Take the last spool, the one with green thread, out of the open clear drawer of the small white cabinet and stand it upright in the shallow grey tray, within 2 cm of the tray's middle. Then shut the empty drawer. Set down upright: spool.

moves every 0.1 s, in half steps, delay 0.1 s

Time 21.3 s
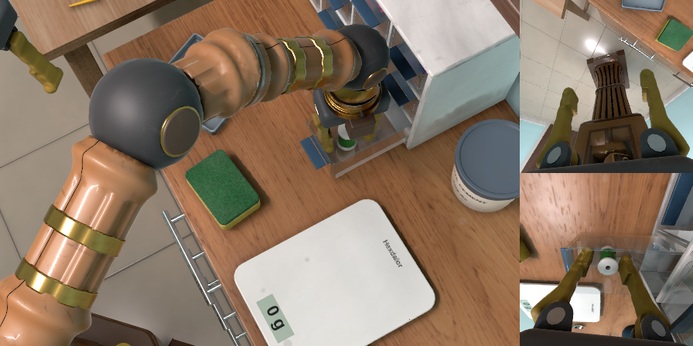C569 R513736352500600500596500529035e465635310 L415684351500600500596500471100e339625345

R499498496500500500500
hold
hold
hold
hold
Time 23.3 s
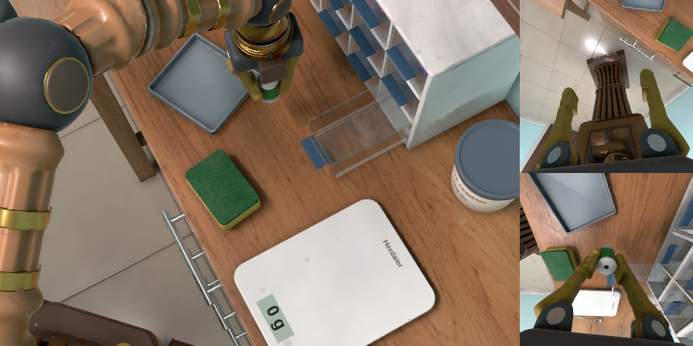C569 R485722365500600500596500528018e444623312 L415684351500600500596500471100e339625345

R400534547e455570537
R411538541
R424542533
R444536523501500502500e503564523
R464528512e516556518
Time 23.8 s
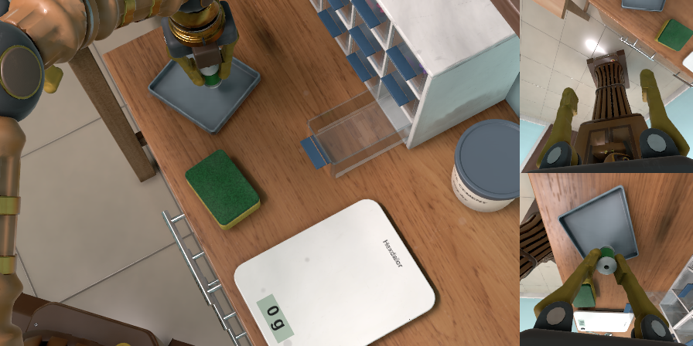C569 R465730374500600499596500529018e431630317 L415684351500600500596500471100e339625345

hold
R493506498
hold
hold
hold
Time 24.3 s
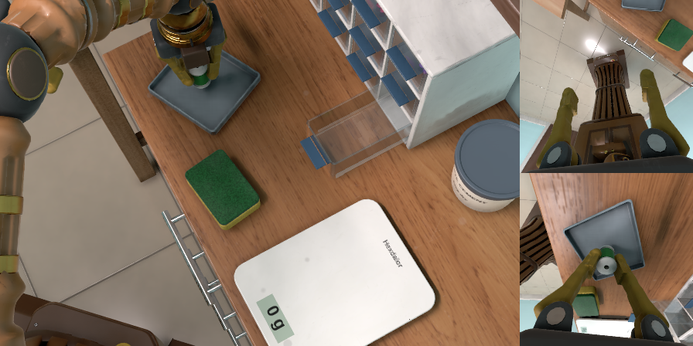C569 R462733376499600500596501528018e431633318 L415684351500600500596500471100e339625345

R499504496
R499510496
R499518496
R499522496
R498520494
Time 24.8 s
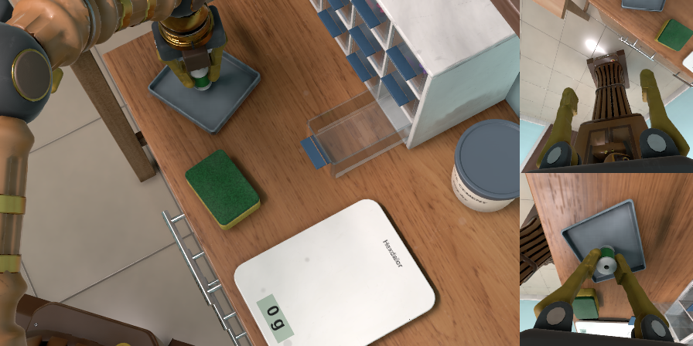C569 R462736376499600500596501529018e432634319 L415684351500600500596500471100e339625345

R498514494
hold
hold
hold
R499498496
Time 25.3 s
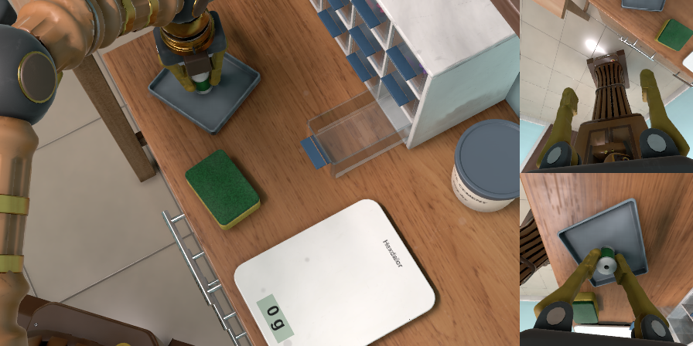C569 R462738376499600500596501529018e432636319 L415683351500600500596500471100e339625345

hold
hold
hold
R498498494500500500528
hold
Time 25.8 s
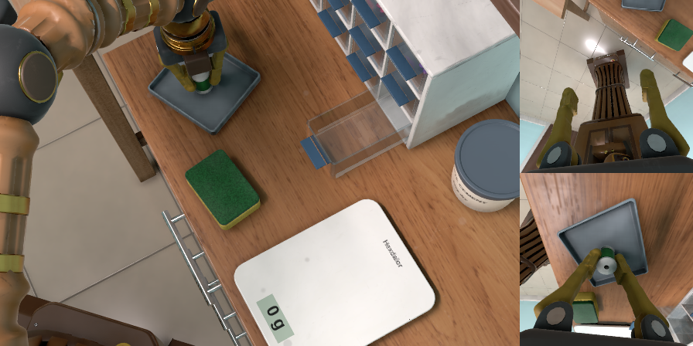C569 R462738376499600500596501529018e432636319 L415684351500600500596500471100e339625345

hold
hold
hold
R499488496
R499474496
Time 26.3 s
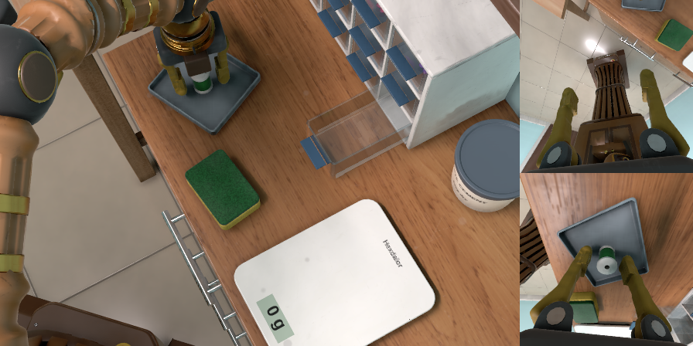C569 R462738376499600499596501529046e432636319 L415684351500600500596500471100e339625345

R501454494
R501438492502500499494
R511444479504498495500
R523460462506494488483e510480493
R541490438508490481500e511478489
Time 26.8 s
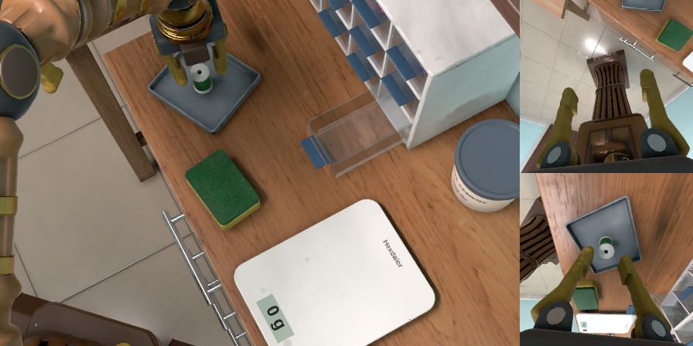C569 R464728374501600501596498529037e431629317 L415684351500600500596500471100e339625345

R553510418510488474488e510480490
R564524403511486469500
R571526395512486466480
R574528393513486465500
R575528394513484465500
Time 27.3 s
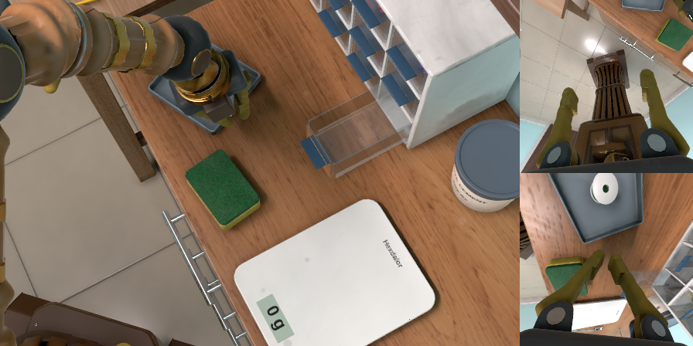C569 R477732357521597511590476537001e432618311 L415684351500600500596500471100e339625345

R575526407511486469500
R572522427509488473500
R572518459505494481500
R571512488503496488500
R573506512
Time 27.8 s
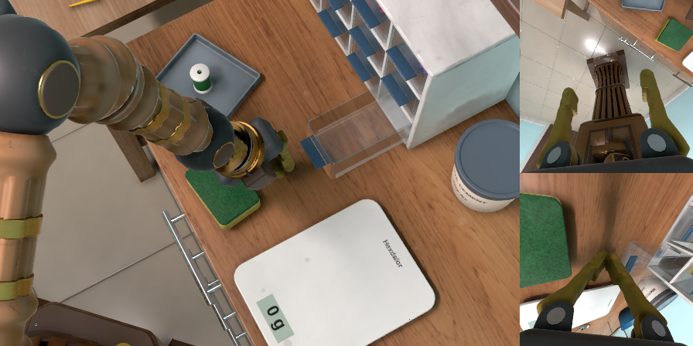C569 R493737342538590521580457542000e444617309 L415684351500600500596500471100e339625345

R572502525
R580498532
R587498537
R589496540
R588498538
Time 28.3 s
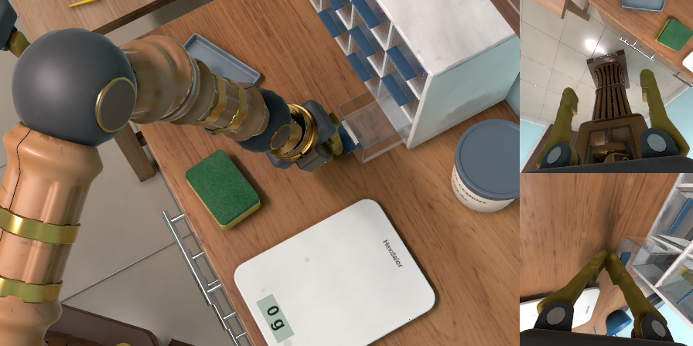C569 R510738349539590521579455543000e453623309 L415684351500600500596500471100e339625345

R573496532
R557496524
R537496515
R523498507
R514496502
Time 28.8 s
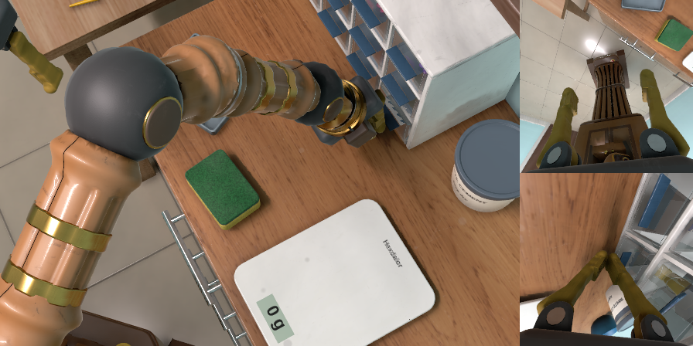C569 R523738356539590521579456543000e461630310 L415684351500600500596500471100e339625345

hold
hold
hold
R495496494
R483496488
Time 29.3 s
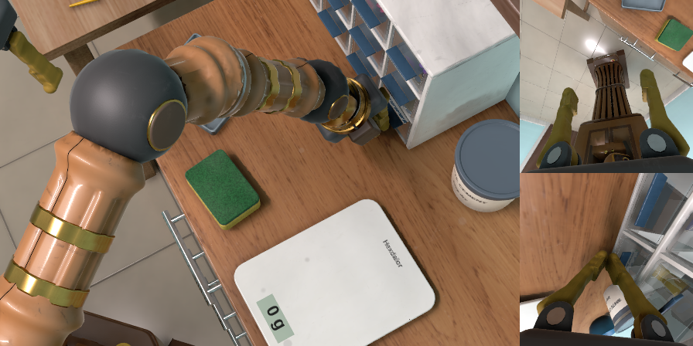C569 R524738357539590521579455543000e462631309 L415684351500600500596500471100e339625345

R463492478
R443486468502500499540
R429468461502500499540
R423448459500500500540
R420434455500500500540
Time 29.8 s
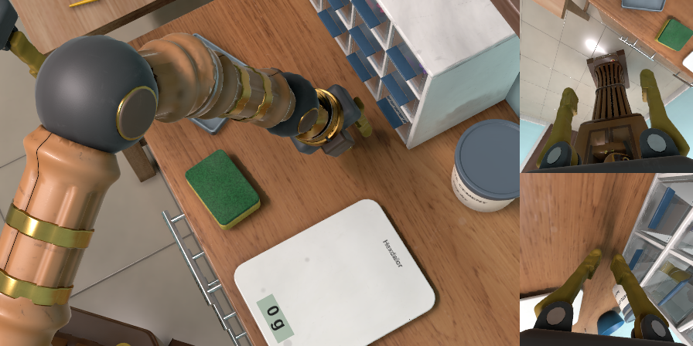C569 R514735352540589522578454542026e457625309 L415684351500600500596500471100e339625345

R421428457498502501540
R428434459498502501540
R440442465498502501531
R456458473
R470470480
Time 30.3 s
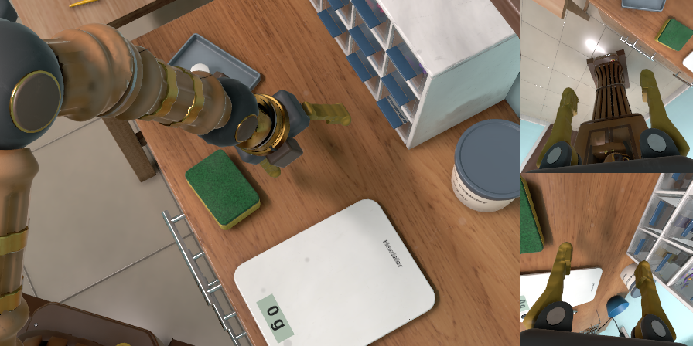C569 R499721344540589522579454542100e444609303 L415684351500600500596500471100e339625345

hold
hold
hold
R499498496
hold
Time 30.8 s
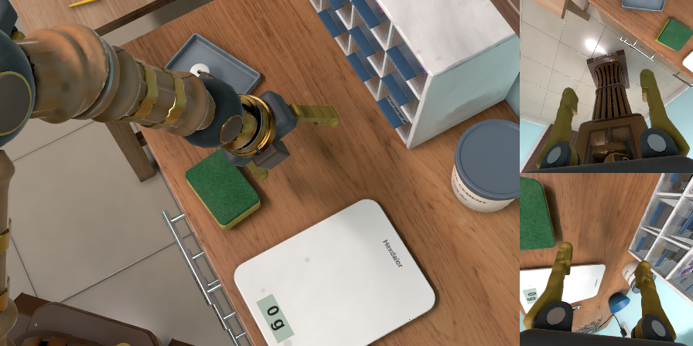C569 R497718342540589521579455542100e440605301 L415684351500600500596500471100e339625345

hold
hold
hold
hold
hold
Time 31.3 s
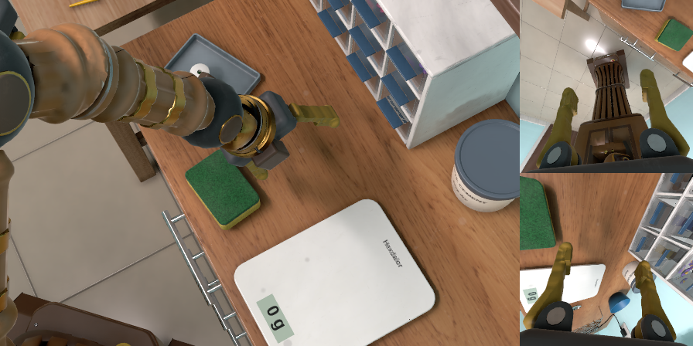C569 R496718342540589521579455542100e440605301 L415684351500600500596500471100e339625345

hold
hold
hold
hold
hold
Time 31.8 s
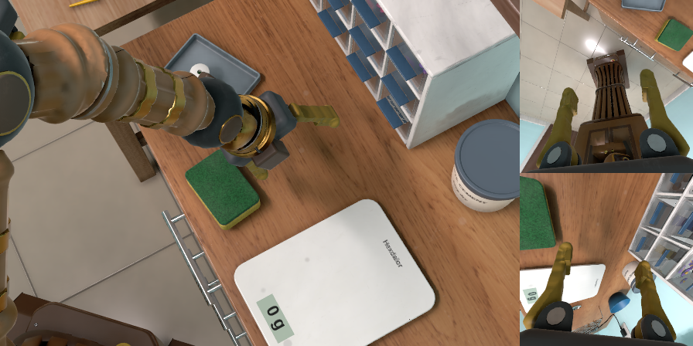C569 R496718342540589521579455542100e440605301 L415684351500600500596500471100e339625345

hold
hold
hold
hold
hold
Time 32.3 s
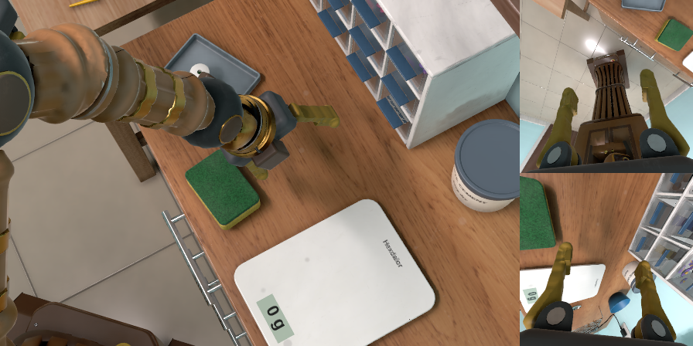C569 R496718342540589521579455542100e440605301 L415684351500600500596500471100e339625345

done
